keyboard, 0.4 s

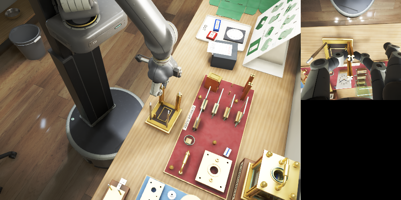R 39 754 567, 4 100 6, 49 -7 87, 10, tips 0 -19 175, 30 94 177, 0 15 177, -30 94 176. Base. Camera 885, -1 83 56, 100 1 0

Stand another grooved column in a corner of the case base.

> z8 thumb 0 -26 10 middle 0 36 17
